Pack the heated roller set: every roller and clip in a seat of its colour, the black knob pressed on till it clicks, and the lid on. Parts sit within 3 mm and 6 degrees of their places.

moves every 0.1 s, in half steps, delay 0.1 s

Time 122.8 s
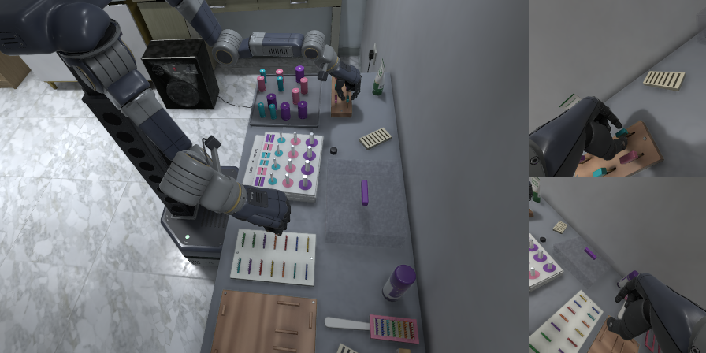C556 R484654326500600500600500506017t515524624i515569626m506544574r490540566l479539560e436658367 L549706468504600499401504509007t515469624i515438625m506456574r490460566l478461560e447664498

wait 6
Lt500496500i500505500
hold
Lt500496500i501505500
Lt500496500i501505500
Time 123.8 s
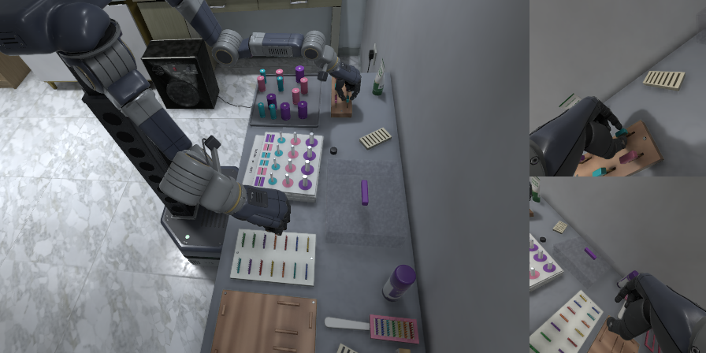C556 R484654326500600500600500506017t515524624i515569626m506544574r490540566l479539560e436658367 L549706468504600499401504509003t515467624i516441626m506456574r490460566l478461560e447664498

Li501505500
Lt500500499i500502499
L498500504t501496498i501505497m500500499r500500499l501500499
Lt501491497i501509496m500500497r500500497l501500497
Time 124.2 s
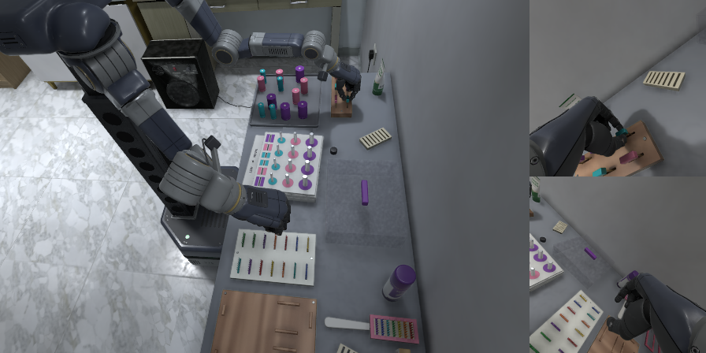C556 R484654326500600500600500506017t515524624i515569626m506544574r490540566l479539560e436658367 L549706468504600499401504509000t515465624i516444626m506456574r490460566l478461560e447664498

Lt501488497i502510497
Lm500500497r500500497
L498486500t501490497i502510497m500500497r500500497l501500498
L498466500m500500497l501500498
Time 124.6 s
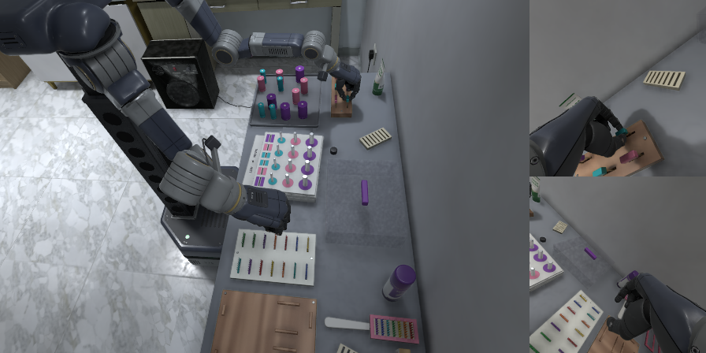C556 R484654326500600500600500506017t515524624i515569626m506544574r490540566l479539560e436658367 L549706469504600499401504509000t515464624i517444626m506456571r490460563l479461557e447664498

L496442500m500500497r500500497l500500498
L492418496i501510496m500500497r500500497l500500498
L476412483
L455424465m500500497r500499498l500499498
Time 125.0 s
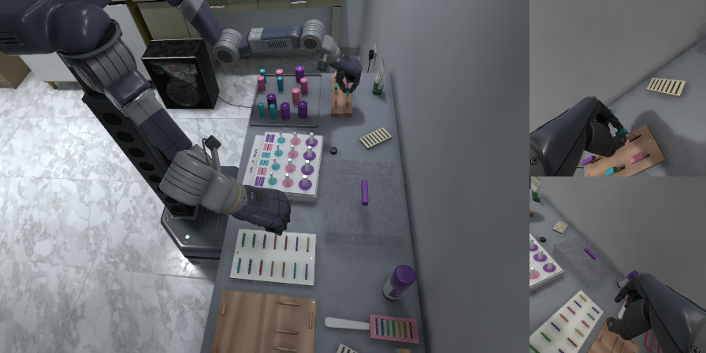C556 R484654326500600500600500506017t515524624i515569626m506544574r490540566l479539560e436658367 L548694468505600499401505509000t515464624i517445626m506456568r490460560l479461554e448663497

L437450448500502502500
L426474440
L420490436500502500500m500499498r499499499l500499499
L420494434500502500500
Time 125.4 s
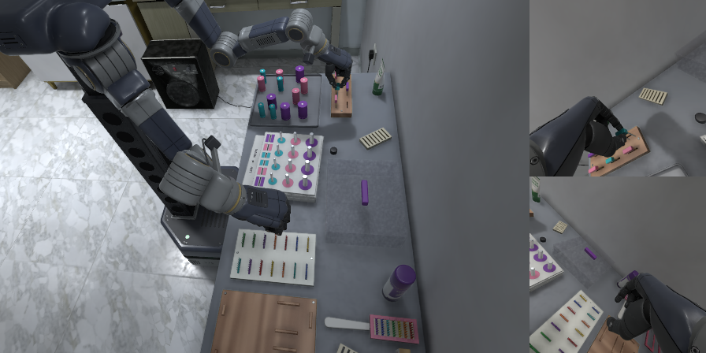C556 R484654326500600500600500506017t515524624i515569626m506544574r490540566l479539560e436658367 L536683457504600499401504510000t515464624i516445625m506456565r490460558l479460553e445665495

L420496434
L422496434500502500500m500500499r500499499l500499499
L422496434500504500500
L420496436
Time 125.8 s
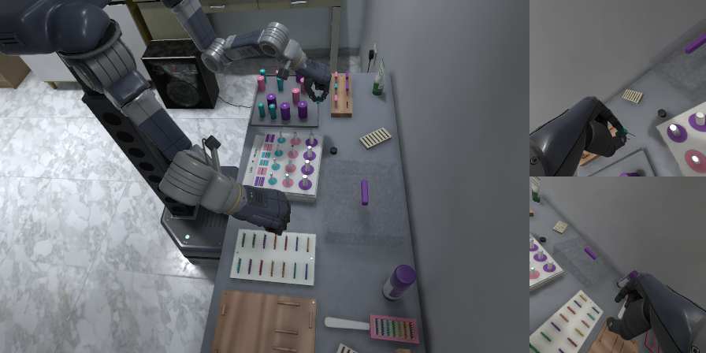C556 R484654326500600500600500506017t515524624i515569626m506544574r490540566l479539560e436658367 L518682442505600499401505511000t515464624i516445625m506455563r490459557l478459552e438668493

L420496436500502502500r500498499
L420496436
L420496436
L420496434500502500500
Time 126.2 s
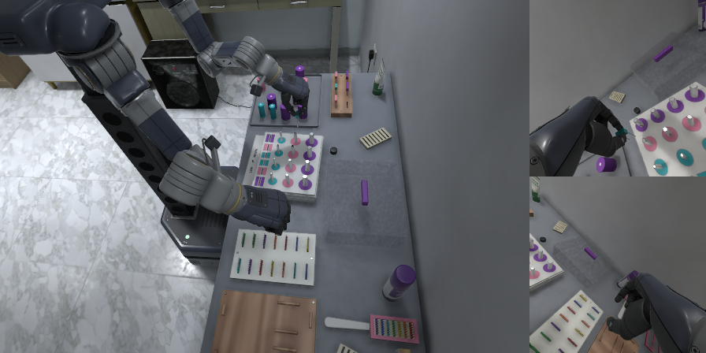C556 R484654326500600500600500506017t515524624i515569626m506544574r490540566l479539560e436658367 L501681428504600500401504513000t515464624i516445625m506455563r490457556l478458551e434669489

L422496434
L422500436498502502500
L427518442498504502500
L441546452
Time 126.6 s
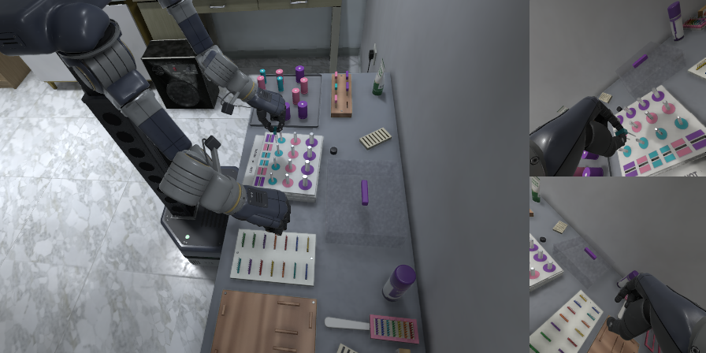C556 R484654326500600500600500506017t515524624i515569626m506544574r490540566l479539560e436658367 L483681413504600499401504514000t515464624i516445625m506455563r490457556l478458551e434668483

L461558469
L480552487500500500500
L494534500
L498514502
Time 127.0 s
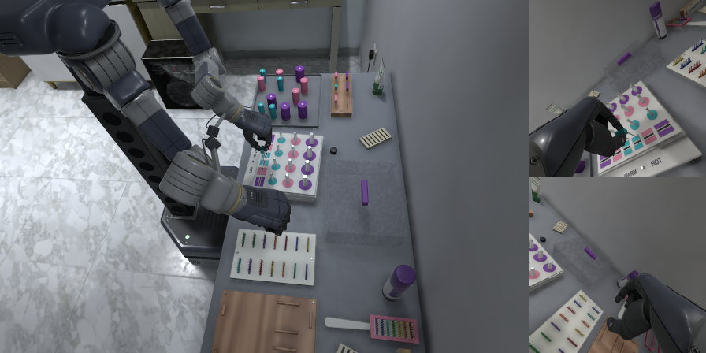C556 R484654326500600500600500506017t515524624i515569626m506544574r490540566l479539560e436658367 L474692405504600499401504515000t515464624i516445625m506455563r490457556l478458551e431668483

hold
hold
hold
hold
L498500508
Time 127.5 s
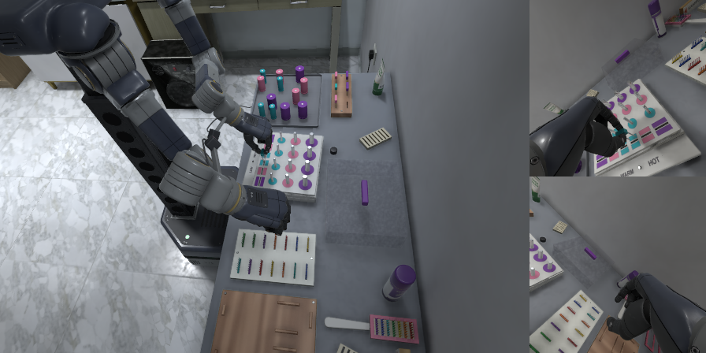C556 R484654326500600500600500506017t515524624i515569626m506544574r490540566l479539560e436658367 L474694405504600499401504515000t515464624i516445625m506455563r490457556l478458551e430669483

L494502510
L494504508
L498502504
L500502502
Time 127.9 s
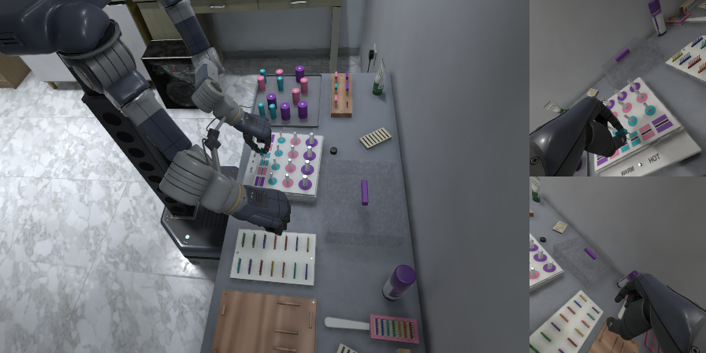C556 R484654326500600500600500506017t515524624i515569626m506544574r490540566l479539560e436658367 L474694406504600499401504515000t515464624i516445625m506455563r490457556l478458551e430669484

L498504502
L498504502
hold
L498500502
